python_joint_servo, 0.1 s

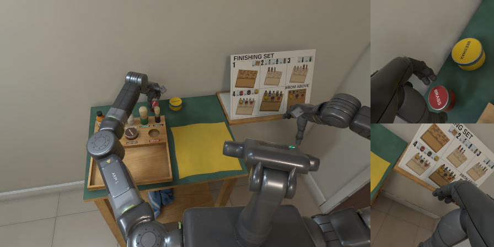R joints 6 126 33 125 105 -64 54, 422 -257 223, 0 0 -100, 100 0 0, 96, tips 15 -12 123, 21 106 124, 4 106 125, -13 107 122, -28 104 102. L joints 99 31 -77 50 83 -61 -3, 740 244 53, 0 0 -100, -93 37 0, 58, tips 15 -10 125, 24 -82 125, 6 -83 125, -10 -40 66, -21 -39 59. Torso joints 166. Base. Camera -89 177 842, 66 -7 -75, -6 -100 5
right.servo_j([0.108, 2.204, 0.574, 2.177, 1.834, -1.114, 0.938])
right.gripper.move(0.096)
right.move_thumb(0.015, -0.012, 0.123)
right.move_index(0.021, 0.106, 0.124)
right.move_middle(0.004, 0.106, 0.125)
right.move_ring(-0.013, 0.107, 0.122)
right.move_little(-0.028, 0.104, 0.102)
left.servo_j([1.726, 0.534, -1.345, 0.873, 1.447, -1.062, -0.057])
left.gripper.move(0.058)
left.move_thumb(0.015, -0.010, 0.125)
left.move_index(0.024, -0.082, 0.125)
left.move_middle(0.006, -0.083, 0.125)
left.move_ring(-0.010, -0.040, 0.066)
left.move_little(-0.021, -0.039, 0.059)
torso.move(0.166)
base.move(0.000, 0.000, 0.000)

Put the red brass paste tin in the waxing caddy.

left.servo_j([1.702, 0.536, -1.343, 0.876, 1.440, -1.041, -0.057])
left.gripper.move(0.050)
left.move_thumb(0.015, -0.013, 0.125)
left.move_index(0.024, -0.077, 0.125)
left.move_middle(0.006, -0.078, 0.125)
